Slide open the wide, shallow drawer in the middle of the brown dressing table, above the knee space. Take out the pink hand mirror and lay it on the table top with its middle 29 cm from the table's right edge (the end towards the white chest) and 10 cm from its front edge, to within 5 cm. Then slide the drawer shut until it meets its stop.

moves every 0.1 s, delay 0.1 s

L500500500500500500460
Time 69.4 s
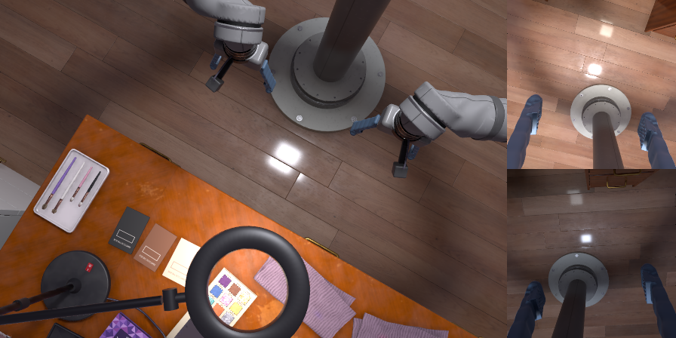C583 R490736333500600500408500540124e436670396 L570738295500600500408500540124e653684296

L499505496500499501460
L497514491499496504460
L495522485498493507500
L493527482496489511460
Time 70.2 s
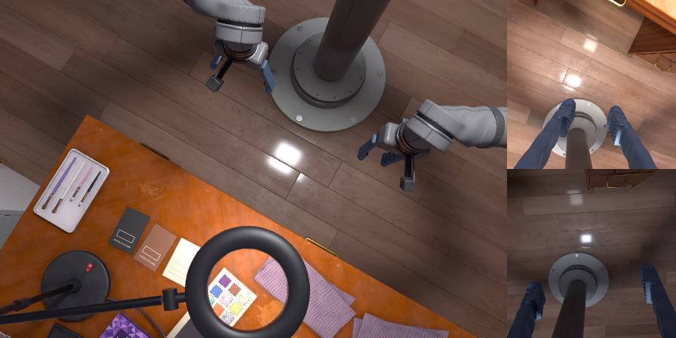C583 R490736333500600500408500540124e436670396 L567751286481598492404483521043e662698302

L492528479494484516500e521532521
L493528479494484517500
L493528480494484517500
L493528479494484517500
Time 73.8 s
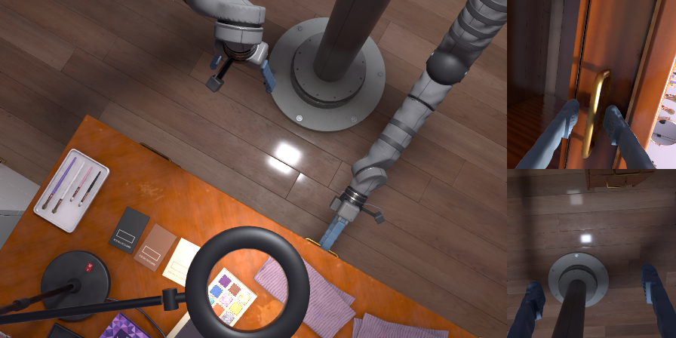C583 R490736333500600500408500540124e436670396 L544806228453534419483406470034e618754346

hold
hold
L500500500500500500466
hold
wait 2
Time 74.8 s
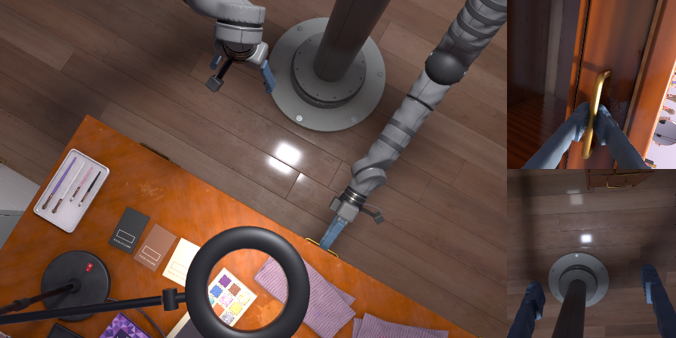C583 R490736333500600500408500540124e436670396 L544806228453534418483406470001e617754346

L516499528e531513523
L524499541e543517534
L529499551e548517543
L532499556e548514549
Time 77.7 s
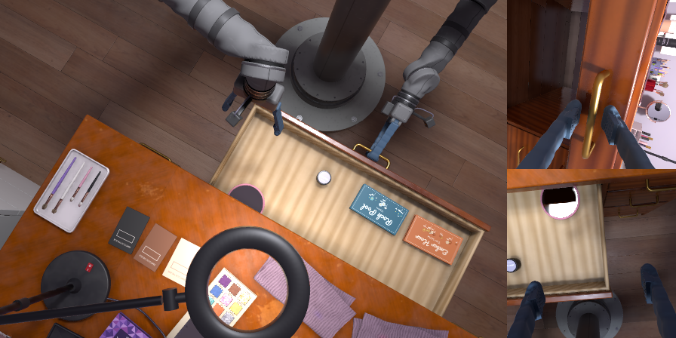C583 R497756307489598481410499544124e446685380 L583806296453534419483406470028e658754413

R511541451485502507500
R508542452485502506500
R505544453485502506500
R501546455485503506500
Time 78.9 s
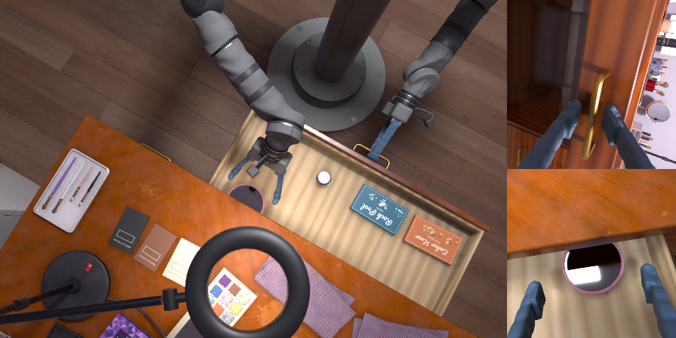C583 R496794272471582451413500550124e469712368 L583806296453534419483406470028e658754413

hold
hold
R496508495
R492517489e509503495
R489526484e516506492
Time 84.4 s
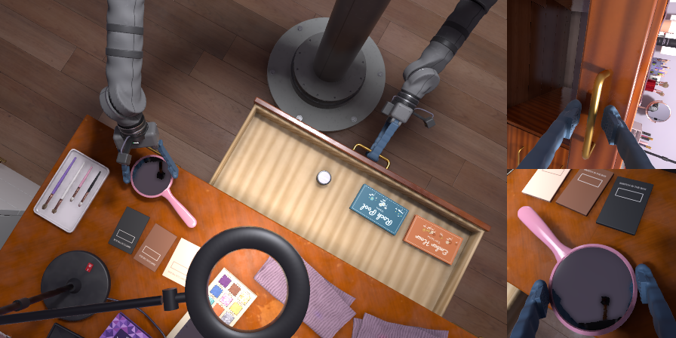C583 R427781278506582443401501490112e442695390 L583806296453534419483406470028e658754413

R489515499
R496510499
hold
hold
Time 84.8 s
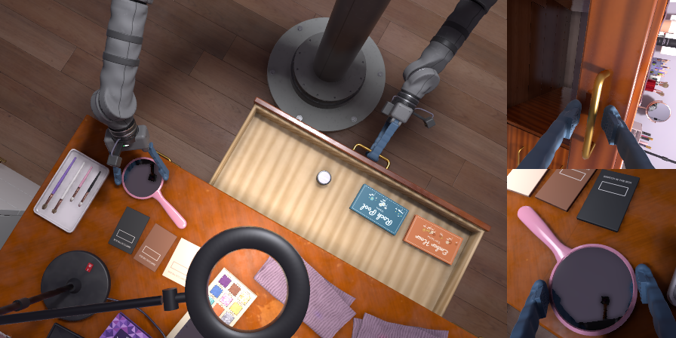C583 R421785278506582442400500490112e446700387 L583806296453534419483406470028e658754413

hold
R501503501501500500512
hold
hold
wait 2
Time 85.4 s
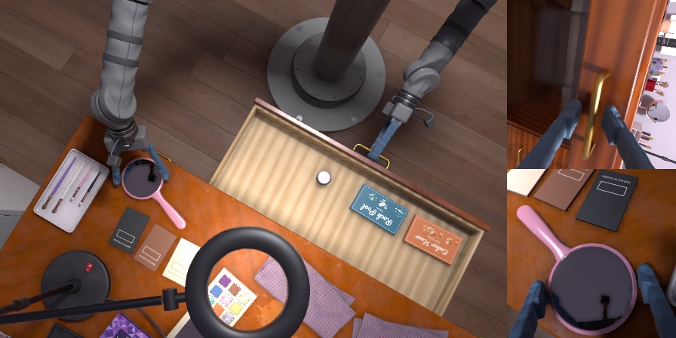C583 R421786278505582443400500490123e446700386 L583806296453534419483406470028e658754413

hold
R501500500 L499500499
R501492500 L497500495
R501481500 L493500489
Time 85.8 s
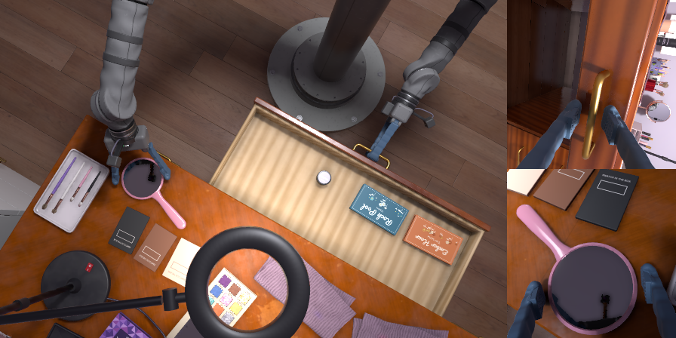C583 R421785278506582443400500490124e446700387 L582806295453534419483406470028e658754412

R501467502e486476511 L488500480
R502459504e482470516 L483500471
R505456509e480467521 L477500460
R508456514e481468526 L473500452
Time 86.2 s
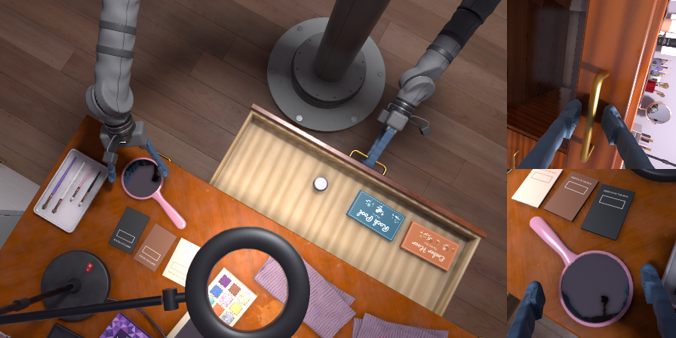C583 R422775279505582443400499490124e442693390 L579806288453534418483406471028e657756407

R510458518e481470529 L470500447
R511460520500499499500e484472529 L468500444
R511467518 L467500443
R509474514 L467500443e471503442
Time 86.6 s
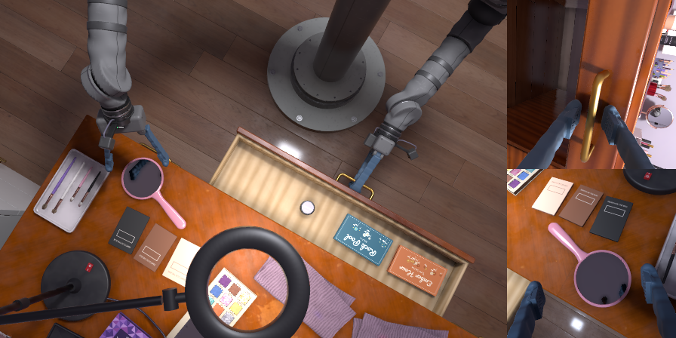C583 R425759285505582443400499490124e434680401 L567806268453534418483406471028e648761383

R506485509 L467500444e468500443
L468500444e465496444
R501498502 L468499444e462492446
L468499444e459488448
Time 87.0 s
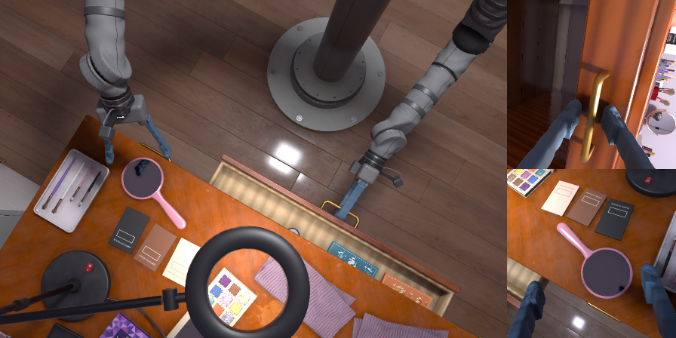C583 R427755288506582443401500490124e433678404 L556807248453534418483406471028e636761364

L470499448e457485452
L473500453e458483457
L478500463e464484466
L483500472e470486474
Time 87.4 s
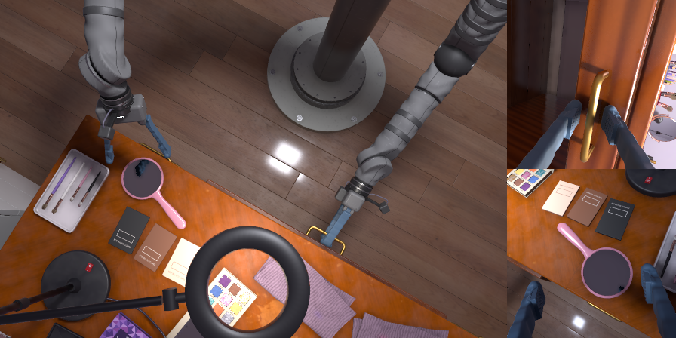C583 R427755288506582443401500490124e433678404 L546806231453534418483406471028e621756349

L488500480e476488482
L491500485e481490486
L494500490e487493491
Le493496495
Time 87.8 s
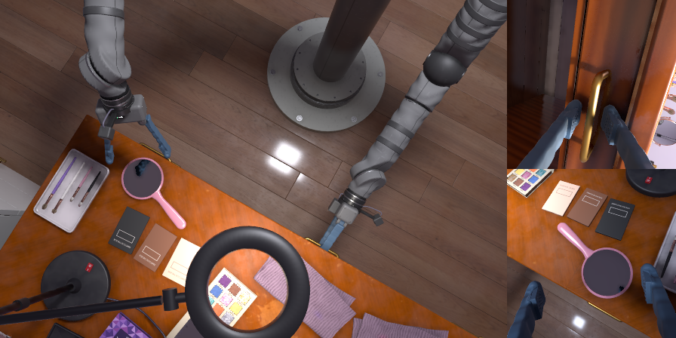C583 R427755288506582443401500490124e433678404 L543806226453534418483406471027e615753345

R499501499
hold
hold
hold
L497501495501500500500
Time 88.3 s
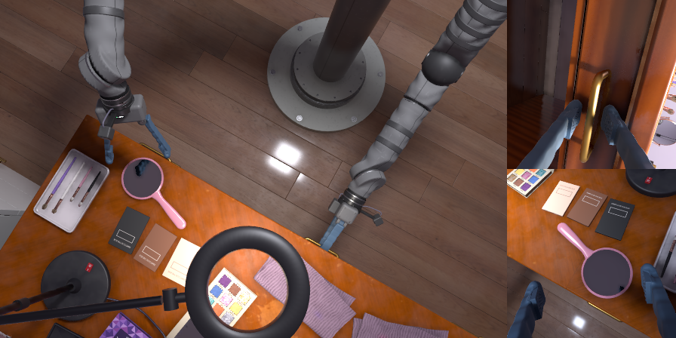C583 R427755288506582443401500490124e433678404 L543806226453533418483406471027e615753345

hold
hold
R500501499
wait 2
L501498503
L507496512
L514491525
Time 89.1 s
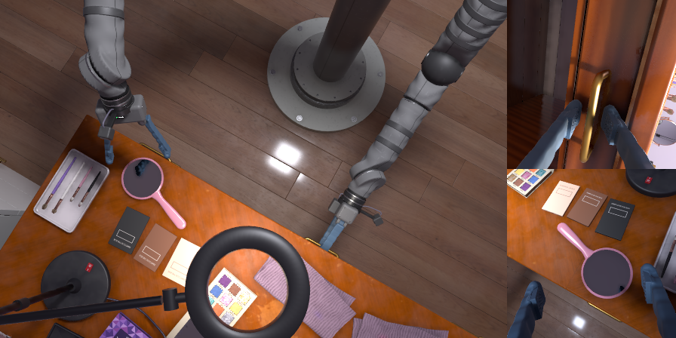C583 R427755287506582443401500490124e433678404 L543806227453533418483406471028e617754346

L521489536
R500500500 L523486540500500500500
L522485540
L518486534e535508528
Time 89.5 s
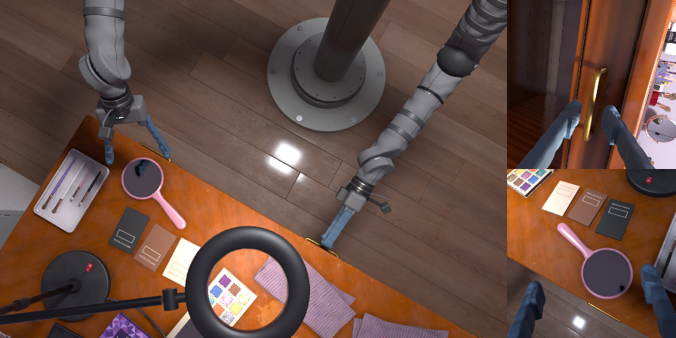C583 R427755287506582443401500490124e433678404 L550802238454535418483406470028e632759356

L514489526
L509493515
L504497507
hold
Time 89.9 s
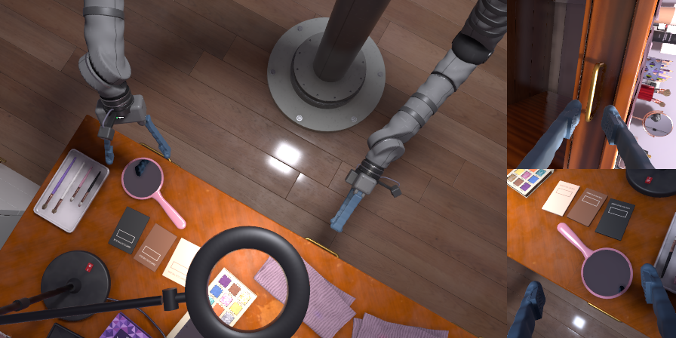C583 R427755288506582443401500490124e433678404 L555799247453534418483406470028e639760362

hold
hold
hold
hold
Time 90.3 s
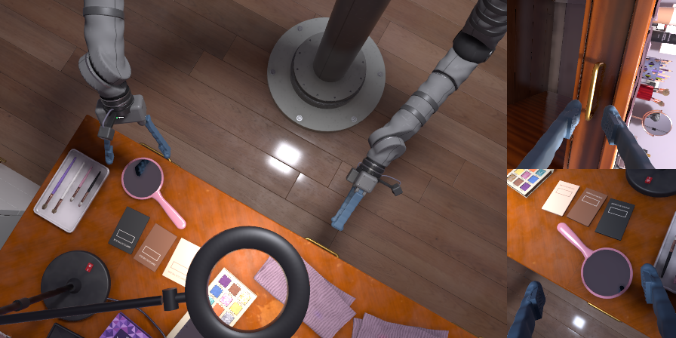C583 R427755288506582443401500490124e433678404 L555798247453534418483406470028e639760362

hold
hold
hold
hold
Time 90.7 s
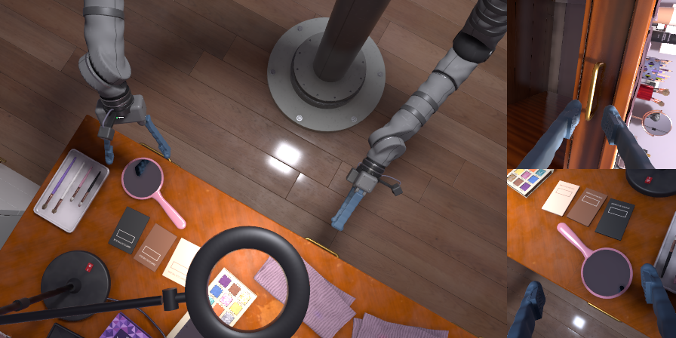C583 R427755288506582443401500490124e433678404 L555798247453534418483406470028e639760362

done
